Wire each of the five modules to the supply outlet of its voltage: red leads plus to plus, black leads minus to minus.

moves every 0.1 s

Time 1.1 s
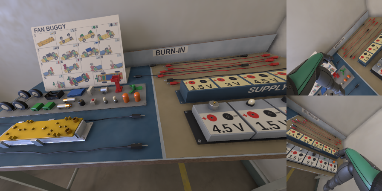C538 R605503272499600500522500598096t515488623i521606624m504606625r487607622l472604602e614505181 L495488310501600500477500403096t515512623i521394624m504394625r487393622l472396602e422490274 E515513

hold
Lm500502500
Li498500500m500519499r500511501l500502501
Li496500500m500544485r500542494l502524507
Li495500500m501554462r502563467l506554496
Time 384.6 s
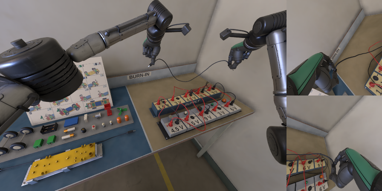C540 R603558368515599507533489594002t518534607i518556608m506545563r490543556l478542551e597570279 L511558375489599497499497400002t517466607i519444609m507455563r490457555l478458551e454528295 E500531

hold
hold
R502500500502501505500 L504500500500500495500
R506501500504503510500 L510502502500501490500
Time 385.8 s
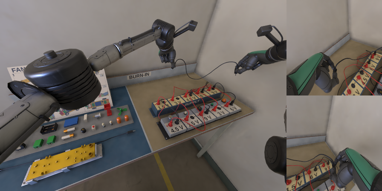C540 R613566368468591525550494587002t518534607i518556608m506545563r490543556l478542551e597578274 L542565379540591496494498400002t518466607i519444609m507455563r490457555l478458551e464533294 E500531

R500535477506504516500 L531530487500501482500t504473481i506524479e483520505
R496544474505503514500 L522538482500501484500t504472480i506525479e475525507
R494549476504503512500t501515491i503486490 L514544482500501486500e474532505
R494551480504503511500 L508547484500501488500t503475483i505523482m500500499r500499500
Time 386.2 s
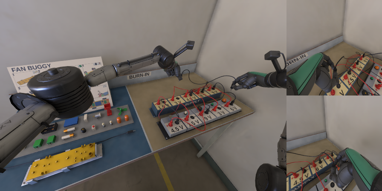C540 R611583358452581534555498584001t518534607i519556608m506545563r490543556l478542551e593594262 L552579373559581496493500400001t518466607i519444609m507455563r490457555l478458551e456542296 E500531

R496549486503502509500i503486491 L505546489500501490500t502480487i504520486m500499498r500499499l500500499
R497545491502501506500t501514493i502487492 L503543493500501493500t501484490i503516489
R498537495501501503500 L502536496t501486492i502514491
R499530497 L501529497m500501501l501500500
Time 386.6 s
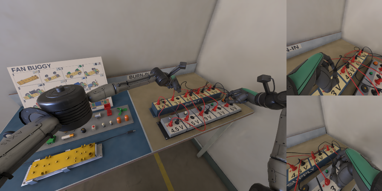C540 R610600355447576537557500582001t517534607i519556609m506545563r490543556l478542551e585603252 L553596371565576495492500400002t518466607i520444609m507454561r490456555l477458550e453554295 E500531

R500522498 L500521498500500499500
R500516499 L500516499
R500510500 L499510500500500500500
R500506500 L500506500t502485492i501514491m500500501r500500501l500500501
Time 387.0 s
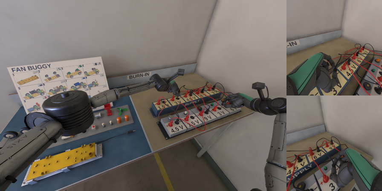C540 R610606355447576537557500582001t517534607i520556609m506545563r490543556l478542551e584605250 L553601370566575495492500400001t518466607i521444609m507455562r490456555l478458550e454558295 E500531

hold
L500501499
hold
hold
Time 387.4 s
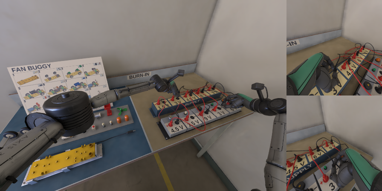C540 R610607355447576537557500582001t517534607i520556609m506545563r490543556l478542551e584605250 L553602370566575495492500400002t518466607i518444609m507455563r490456556l478458551e454558295 E500531

hold
R500500500
hold
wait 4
R498503501501500501500 L501501500503500498500e498500500
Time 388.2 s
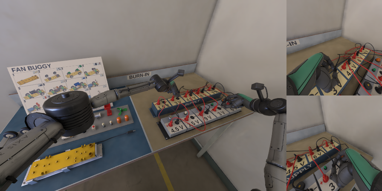C540 R610607355447576537557500582001t517534607i520556609m506545563r490543556l478542551e584605250 L553602370566575495492500400002t518466607i518444609m507455563r490456556l478458551e454558295 E500531

R497507501502500502500 L503504500506500496500e496503500
R498508501 L502505499505500496500
R499506500 L501506499
R500504500t503513492i502487491 L500503499
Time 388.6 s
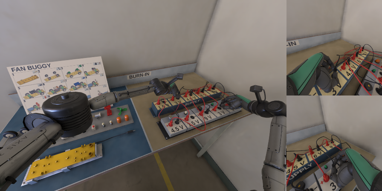C540 R609610355446575538557500582001t517534607i520556609m506545563r490543556l478542551e582606249 L554604370569573499492506400002t518466607i518444609m507455563r490456556l478458551e452559294 E500531

R500504499 L500504499
R500503499 L500504499
R500503500 L500504500
R500503500 Lt502482489i504517489
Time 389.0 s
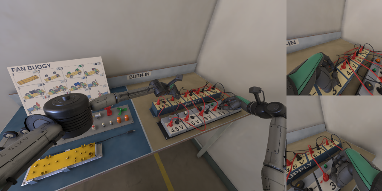C540 R609611355446575538557499582002t520534607i519556608m506545563r490543556l478542551e582606249 L554605371569573499492506400002t518466607i518444609m507455563r490456556l478458551e453560294 E500531

Rt500517491i503485491 L501502500t502479487i504519486
Rt501519489i504483489 Lt502477485i505521484
Rt501522486i504481486 Lt503475483i506523482
Rt502524484i505479483 L500501500t503472480i506525479
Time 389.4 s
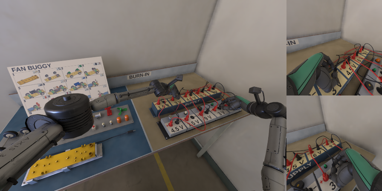C540 R609611355446575538557499582002t520534607i519556608m506545563r490543556l478542551e582606249 L554605371569573499492506400002t518466607i519444609m507455563r490456556l478458551e453560294 E500531

Rt502526482i506477481 Lt504471479i507526478
Rt502527481i506476480
hold
hold
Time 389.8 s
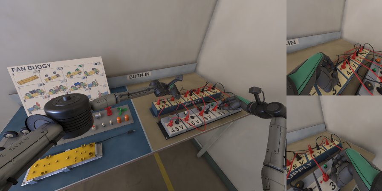C540 R609611355446575538557499582001t520534607i518556608m506545563r490543556l478542551e582606249 L554605371569573499492506400001t519466608i518444609m507455563r490456556l478458551e453560294 E500531

hold
hold
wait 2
R499499500
R499497500
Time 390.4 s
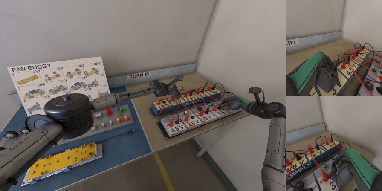C540 R609611355446575538557499582001t519534607i518556608m506545563r490543556l478542551e582606249 L554605371569573499492506400001t519466608i518444609m507455563r490456556l478458551e453560294 E500531

R500497501
Rt501524484i505478483m500500499r500501499
R501500500t500520487i504482486m500501498r500501498l500501499
R501502500t499516491i503485490
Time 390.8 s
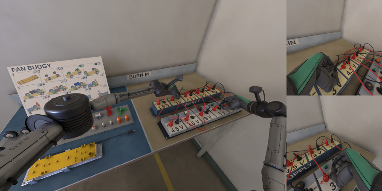C540 R609610355446575538557500582001t519535607i519556608m506545562r490543556l478542551e582606249 L554605370569573499492506400001t519466608i518444609m507455563r490456556l478458551e453560294 E500531

R500503500t499513492i502487491
R500503500m500499501l501500500
R500502500
Rt502514493i500486491r500500501
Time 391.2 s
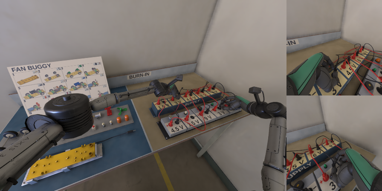C540 R609611355446575538557499582001t517535606i522556608m506546561r490544554l478543550e582606249 L554605371569573499492506400001t519465608i518444609m507455563r490456556l478458551e453560294 E500531

Rt502517490i500484489m500500501
Rt503520488i502482486l500499501
Rt502516491i502485490
Rt502513493i502487492
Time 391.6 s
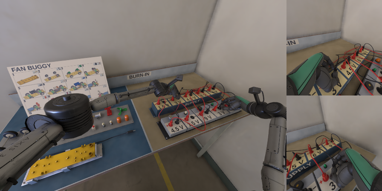C540 R609612355446575538557500582001t517534607i519557608m506545563r490544556l478542551e582606249 L554605370569573499492506400001t519465608i518444609m507455563r490456556l478458551e453560294 E500531

hold
hold
hold
hold
hold
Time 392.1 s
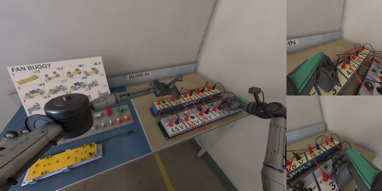C540 R609612355446575538557500582001t517534607i520556608m506545563r490544556l478542551e582606249 L554605370569573499492506400001t519465608i518444609m507455563r490456556l478458551e453560294 E500531

R500501500501500499500 L499502499501500499500
R499502500501500497500 L499503499501500497500
R499504500 L499504499501500498500
R499506500t502516491i502485489 L500506500501500499500
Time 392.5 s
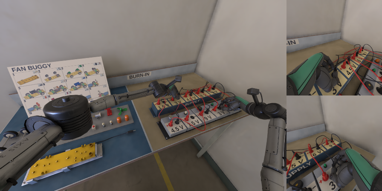C540 R609612355448576539557497582001t518534607i520556608m506545563r490544556l478542551e582607248 L554605370570571500492508401001t519465608i518444609m507455563r490456556l478458551e452561294 E500531

R500507500t503519489i503482487 L500508500
R500508500501499500500t503521486i503480485 L500510499501500500500
R499509500t503524484i505478483 L500510499
R499509500500500499500t503526482i506477481 L500512499
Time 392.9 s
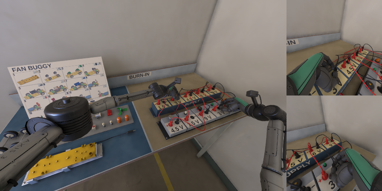C540 R609614356448575540556496583001t519534607i519556608m506545563r490544556l478542551e581607247 L554607371571571501492510401001t519465608i518444609m507454562r490456556l478458551e452562294 E500531

R499510501t503527481i506476480 L500513500500500500500
R499510501500500500500 L501513500
R499509500t502527481 L501512499501499500500
R499510500 L501511499
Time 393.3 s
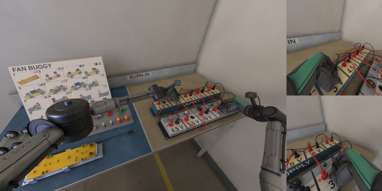C540 R610615356449575541557494582001t520534607i518557608m506545563r490544556l478542551e581608247 L554609371571571503493511401001t521465607i518443609m507454562r490456556l478458551e453564294 E500531

hold
hold
hold
L502508500498500502500
L502506500497500503500
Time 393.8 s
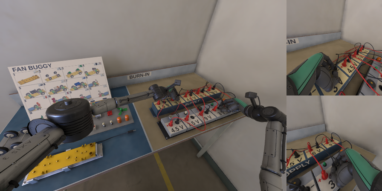C540 R610615356449575541557494582001t520534607i518557608m506545563r490544556l478542551e581608247 L554609371570572501492509401001t521464607i518443609m507454562r490456556l478458551e453564294 E500531

L502507501
L502508501
L501510500
L501511500
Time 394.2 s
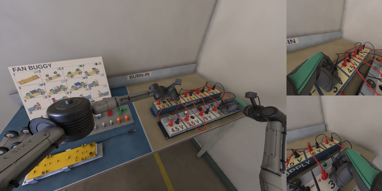C540 R610615356449575541557494582001t520535607i518557608m506545563r490544556l478542551e581608247 L554609371569572501492509401001t521464607i518443609m507454562r490456556l478458551e454563294 E500531

L501513500
L501514500
L501515500
L501513500
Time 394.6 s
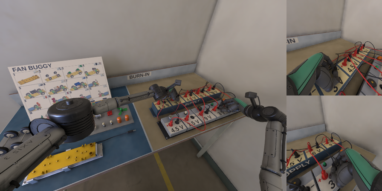C540 R610615356449575541557494582001t520535607i518557608m506545563r490544556l478542551e581608247 L554610371569572501492509401001t521464607i518443609m507454562r490456556l478458551e454563294 E500531

L501513500
L501514500
hold
Rt501527481i506475479
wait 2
R499505500 L501507500
R499500500 L501501500
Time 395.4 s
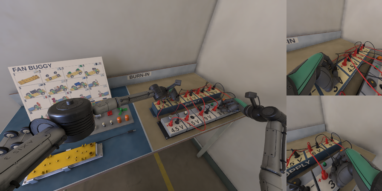C540 R610615356449575541557494582001t520535607i519557608m506545563r490544556l478542551e581608247 L554610371569572501492509401001t521464607i518443609m507454562r490456556l478458551e454563294 E500531

R499499501 L501500500e499496501
L501499500e501496500
Rt500524483i505477481 Le502498500
Rt501526480i506475478 Lt500474481i506526480
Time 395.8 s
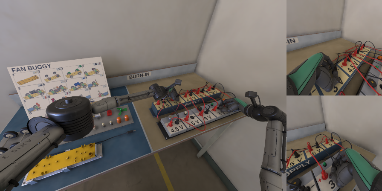C540 R609615355448576540557495582001t519535607i519557608m506545563r490544556l478542551e581608247 L553610370569573500492508401001t521464607i518443609m507454562r490456556l478458551e453562294 E500531

Lt501472478i507528477
hold
Rt500521486i504480485 Lt501473479i507527478
Rt500508496i502492496 L501500500t500479485i505520484m500501503r500501502l501501502
R499501500t500499500i500501500 Lt497494495i501505494r500503506
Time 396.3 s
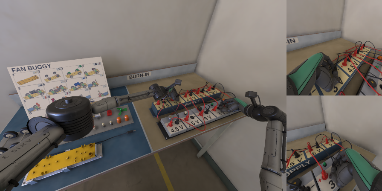C540 R609615355448576540557495582001t519535607i519557609m506545563r490544556l478542551e581608247 L554610370569573500492508401001t521465607i518443609m507455563r490457556l478458551e453562294 E500531

R499500500t500498500 Lt496506499i499492498m500503509r500504507l501503507
R500499500t500498500i499502500 L500499500t496508500i499490499m499502509r500502507l500502504
R502495498t500497500i499502500 L497494500t497509501i499490500m499500510
R505490495500500499500t500495500i499507499m500499502r500499501l500499501 L494489500t499504500i499496500m499499508r500500502l500500502
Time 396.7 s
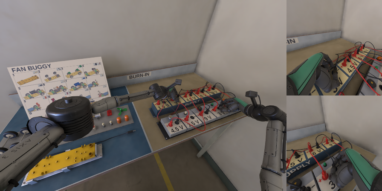C540 R609614355448576540556495582005t519532607i518559609m506545563r490544556l478542551e581607247 L553609370569573501492508401011t517472607i517434607m506457573r490460565l478461557e452562294 E500531

R506484493500499498500t499494500i499508499m500499505r500497503 L490484499499500501500i500500501r500500502
R504481493499498497500t499497500i500505500m500500506r500496505l501498505 L486481497499499503500m500499500
R499478493499496496500i500502500m500500506r500499506l501499504 L479478494499499505500t500499500i500502500m500500498l501500501
R493476492499494494500m500500506r500500504 L471478492499499506500l501500501
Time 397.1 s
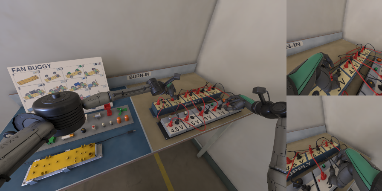C540 R611607352450578538554494584013t518527607i518566608m506544569r490540561l478539555e584606246 L548602369566575501493507400013t517473606i517433608m506456576r490460566l478461559e445558295 E500531

R483475493498493492500t499501500m500499505r500500502l501499503e504498502 L462478488498499508500m500500498e462480501
R474477495498492491500r500500502 L456482484498499509500e457479498
R466481497498492491500r500500502l501499502 L451486481498499509500e454481494
R463484498498492492500r500500502l500500502 L449490480498500508500e454485490
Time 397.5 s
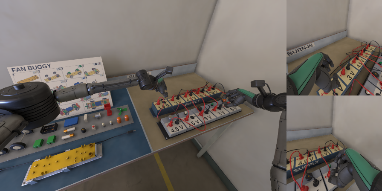C540 R602598350456584531544490589012t517528607i518566608m506543574r490540564l479538558e585606247 L531594363557582501494505400012t517472606i517434608m506456574r490460567l479461559e429551294 E500531

R461486499498493492500r500500502 L448491479498500508500e455485487
R460487500498493493500 L448491479498499508500
R460488500498493493500 L449491479497499508500
R461489499498493493500 L449491479497500508500
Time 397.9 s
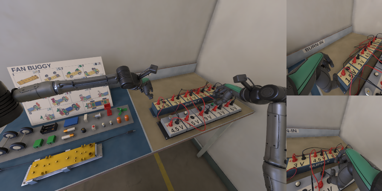C540 R586592349463590525534488593012t517528607i518566608m506543574r490540566l478539559e584605249 L510590354548588500496502400012t517472606i517434608m506456574r490460567l479461559e411545288 E500531

R461490499499493493500 L449491479498500508500
R461490499499493493500 L448491479498499508500e464487474
R461489499498493493500 L449491479498499508500e466486472
R461490499498493492500 L449491480497499509500
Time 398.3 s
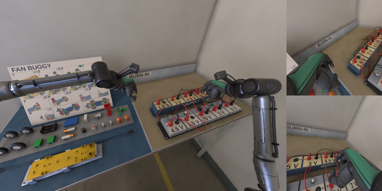C540 R571588348471593520523486596012t517528607i518566608m506543574r490540566l478539559e583604252 L489587346539592498497499400012t517472606i517434608m506456574r490460567l479461559e396541277 E500531

R462490499498493492500 L451492480497500509500
R465491499498493492500 L454492481498500509500
R470491500498493492500 L460493483498499508500
R474492500498493493500 L466494486498499508500
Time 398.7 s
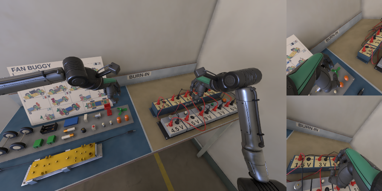C540 R557585347481597516512487598012t517528607i518566608m506543574r490540566l478539559e582602259 L470584338528596497499497400012t517472606i517434608m506456574r490460567l479461559e386538265 E500531

R479493500498493493500 L472495489498499508500
R483495500499493493500 L478495492498500508500
R490497500499496495500 L487497495498500506500
hold
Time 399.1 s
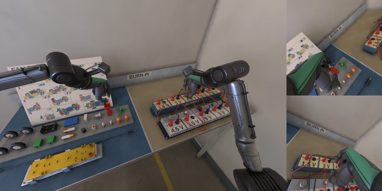C540 R550582347489599512503488599012t517528607i518566608m506543574r490540566l478539559e582599264 L461582334518598494500494400012t517472606i517434608m506456574r490460567l479461559e383538260 E500531

hold
hold
hold
B499500500
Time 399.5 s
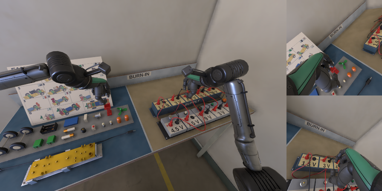C540 R550582347489599512503488599012t517528607i518566608m506543574r490540566l478539559e581599264 L460582334517598494500494400012t517472606i517434608m506456574r490460567l479461559e383537261 E500531

B491503500
B477508500
B462513499
B455516499
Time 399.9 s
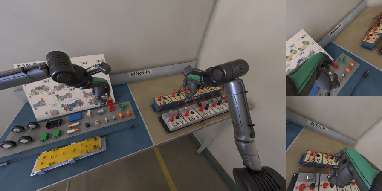C540 R550583347489599512503489599012t517528607i518566608m506543574r490540566l478539559e582598265 L460583333517598493500493400012t517472606i517434608m506456574r490460567l479461559e384537262 E500531

B458515500
B471510500
B487504500
L503504507499500500500
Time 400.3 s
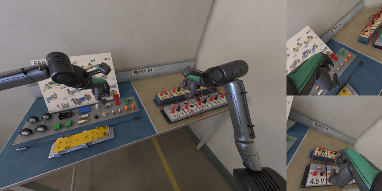C540 R550582348489599513503488599012t517528607i518566608m506543574r490540566l478539559e582599265 L461582334517598495500495400012t517472606i517434608m506456574r490460567l479461559e384538262 E500531

hold
hold
hold
hold
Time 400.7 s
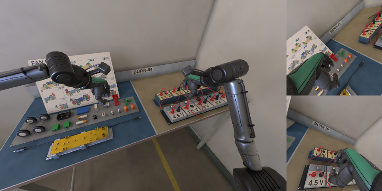C540 R550582347489599512503488599012t517528607i518566608m506543574r490540566l478539559e582599264 L461582334518598494500494400012t517472606i517434608m506456574r490460567l479461559e383538261 E500531

hold
hold
hold
hold
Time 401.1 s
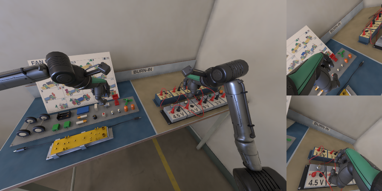C540 R550583347489599512503488599012t517528607i518566608m506543574r490540566l478539559e581599264 L460582334518598494500494400012t517472606i517434608m506456574r490460567l479461559e383537260 E500531

R499499499 L498500498
R494502499499497497500 L491502496500500503500
R488505499499494494500 L482504493499499506500
R482506498498493492500 L474506490498499508500
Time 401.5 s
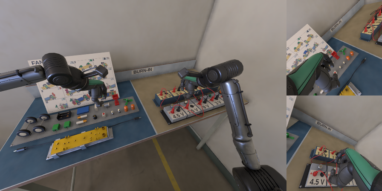C540 R547584347493599511497489599012t517528607i518566608m506543574r490540566l478539559e581598265 L455584332512599493501493400012t517472606i517434608m506456574r490460567l479461559e382538258 E500531

R479507497498494492500 L469506488498499508500
R474507497498494493500 L462507485499499508500
R470508497499493493500 L456508482499499508500
R467507496499493492500 L451508480498499508500
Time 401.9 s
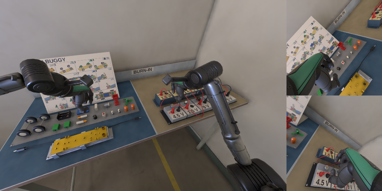C540 R536587345504600508487492599012t517528607i518566608m506543574r490540566l478539559e579597267 L439587325501600492503492400012t517472606i517434608m506456574r490460567l479461559e377539248 E500531

R465507496499493492500 L449507480498499507500
R465506496498494493500 L448506480498499507500
R465506496498494493500 L449506480498499508500
R465506496498494493500 L448506480499499508500
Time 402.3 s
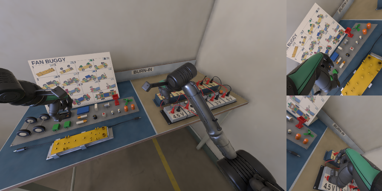C540 R524589344513599507479496598012t517528607i518566608m506543574r490540566l478539559e573596272 L420589318492599489506490401012t517472606i517434608m506456574r490460567l479461559e374541230 E500531

R465507496498493493500 L448507479499499507500
R465508496498493493500e490490513 L448508479499499507500e501506460
R466510496499493493500e494487514 L449510480498499508500
R466513497499494494500e495485515 L450513481498499508500
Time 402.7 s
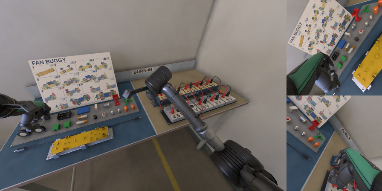C540 R510592342523597507469501595012t517528607i518566608m506543574r490540566l478539559e568592277 L399593309483598488508489401012t517472606i517434608m506456574r490460567l479461559e374543213 E500531

R466517496498493494500e495485515 L451517481498499508500
R468521497498493493500e495483516 L453521481499499508500
R470525497498493492500e494484514 L455525482499499509500
R474528497498493492500e490490509 L461528484499499509500
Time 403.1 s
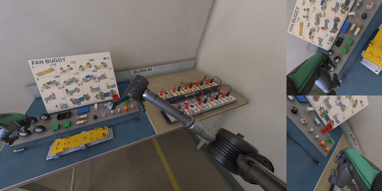C540 R496602340534594507460507591012t517528607i518566608m506543574r490540566l478539559e565585284 L377602300470594485511488401012t517472606i517434608m506456574r490460567l479461559e376544202 E500531

R478529497498493493500 L468529487498499508500
R484528498499493494500 L477528490498499507500
R490525499499495495500 L485524494499499506500
R495521499499497497500 L492521497
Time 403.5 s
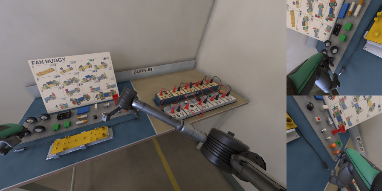C540 R490613340542591508454513588012t517528607i518566608m506543574r490540566l478539559e560585284 L368613297462591482514487402012t517472606i517434608m506456574r490460567l479461559e377543200 E500531

R497518499 L496518498
R499511499 L498511499500500501500
hold
hold
